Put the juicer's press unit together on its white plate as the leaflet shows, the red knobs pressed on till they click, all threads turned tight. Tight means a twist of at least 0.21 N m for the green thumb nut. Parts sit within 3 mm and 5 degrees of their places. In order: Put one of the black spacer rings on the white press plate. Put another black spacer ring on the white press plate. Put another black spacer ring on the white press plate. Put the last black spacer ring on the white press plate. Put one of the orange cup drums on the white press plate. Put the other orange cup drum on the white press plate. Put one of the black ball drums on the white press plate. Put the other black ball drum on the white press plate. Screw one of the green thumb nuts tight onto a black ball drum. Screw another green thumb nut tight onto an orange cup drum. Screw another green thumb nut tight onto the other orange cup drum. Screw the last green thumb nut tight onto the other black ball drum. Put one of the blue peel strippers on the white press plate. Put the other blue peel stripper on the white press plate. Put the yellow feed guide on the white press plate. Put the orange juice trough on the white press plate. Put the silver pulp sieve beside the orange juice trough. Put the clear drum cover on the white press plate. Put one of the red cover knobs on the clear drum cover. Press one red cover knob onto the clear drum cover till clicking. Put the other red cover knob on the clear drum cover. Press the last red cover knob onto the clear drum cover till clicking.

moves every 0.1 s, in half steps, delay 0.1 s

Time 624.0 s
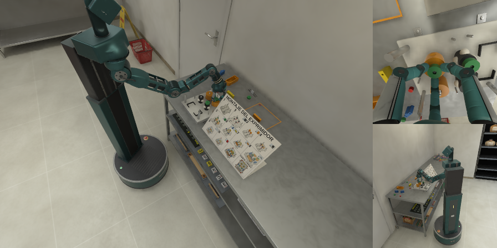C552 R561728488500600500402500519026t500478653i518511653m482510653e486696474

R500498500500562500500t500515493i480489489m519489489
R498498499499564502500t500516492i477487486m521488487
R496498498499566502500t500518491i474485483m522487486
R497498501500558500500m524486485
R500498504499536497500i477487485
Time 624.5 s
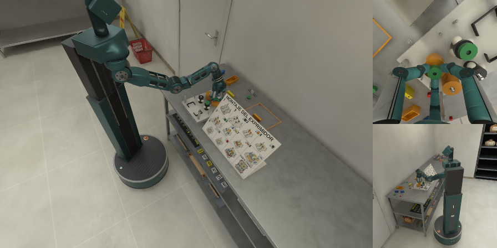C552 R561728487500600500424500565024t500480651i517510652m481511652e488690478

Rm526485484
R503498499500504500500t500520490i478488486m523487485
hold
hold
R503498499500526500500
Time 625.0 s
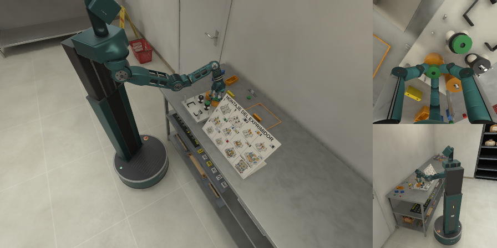C552 R561728488500600500434500575023t500477652i516509651m483510652e489687480

R503498499500548500500
R501500498500558500500
R500500496500556500500i479487487m521487487
R500498496500540500500
Rm521486487
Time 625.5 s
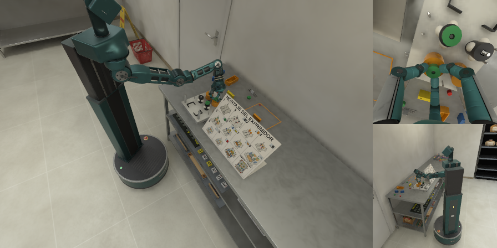C552 R561728488501600500463500593024t500476652i516509651m484509651e493678482

Ri478486487m521486487
Ri477485486m521486487
Rt500515493i482488490m516489491
Rt500505498i493496497m506496497
Rt500499500i501500500m499500500
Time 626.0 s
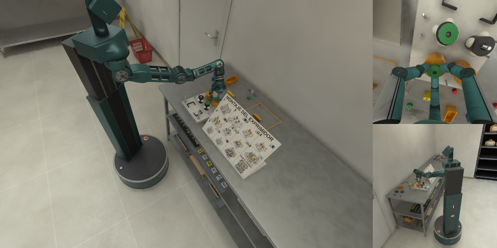C552 R562728488501600500470500595024t500478652i518510652m484509651e494675482

Rt500499500
Rt500498500i501501500m499501500
Rt500498500i502501500
Rt500494500i506503500m495503500
Rt500492500i507504500m492505500
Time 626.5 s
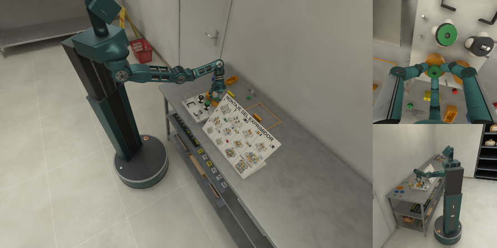C552 R561728488501600500471500596031t500475652i520512652m480511652e494675482

R500496500t500495500m491505500
R500476500m495503500
R500452500501498498500
R498442499506492494500
R491448495511486488500m501500500
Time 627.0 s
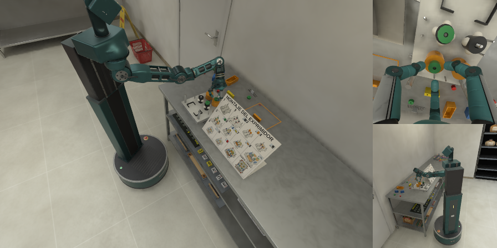C552 R561721488502600500470500595046t500469652i527515652m472516652e494674482

R476474485514482483500
R462498477512482479500
R455510473510480478500
R454510472509480480500
R444506460509480480500
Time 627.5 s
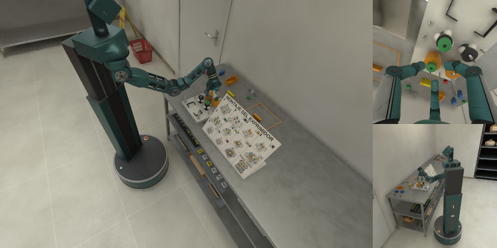C552 R554717484518598512454497589046t500469652i527515652m473516652e485695476

R427498442505478478500
R418492421500478479500
R423488408493480483500
R439486398489484492500
R458486393485488499500
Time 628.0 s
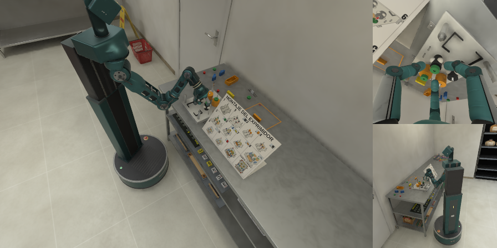C552 R536716465532593517439506579045t500469652i527515652m473516652e469716464

R477488387484494505500
R491490383485498510500
R501488382487500516500
R506486380488502518500
R506486380489502519500
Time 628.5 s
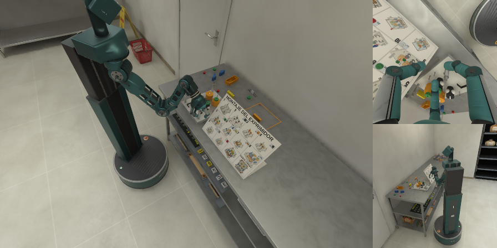C552 R531713435523597506435511575045t500469652i527515652m473516652e470716449

R501486382492504519500
R496482382494504519500
R491480383494504519500
R489486396498504517500
R487500415500502513500
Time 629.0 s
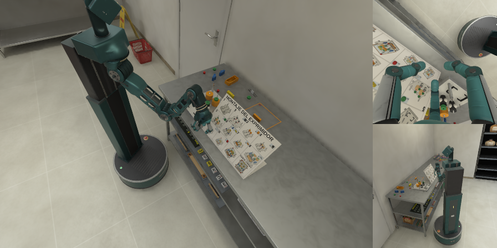C552 R530709403505600500436503576045t500469652i527515652m473516652e478705432

R489518446498502508500
R495532477
R499532497
R501516503
R501504503500500500500
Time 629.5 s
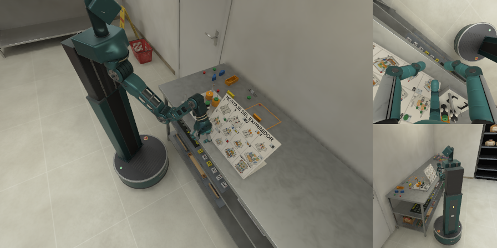C552 R528714394500600500436500577045t500469652i527515652m473516652e476705426

hold
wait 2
R500500500
R501502498
R501502498
hold
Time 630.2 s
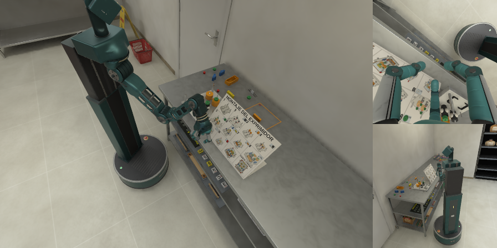C552 R528715394500600500436500577045t500469652i527515652m473516652e476705427

hold
B499500499
B497500495
B493500489
B489500482
B485500476
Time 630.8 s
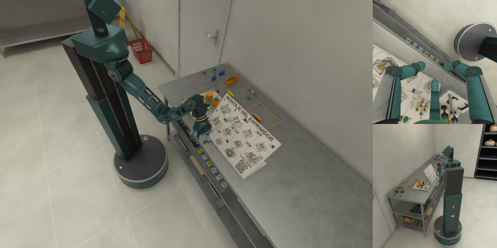C552 R526715392500600500438500578045t500469652i527515652m473516652e474705426

B482500471
R498498499 B478501465
B475501459
B472501455
B469501451
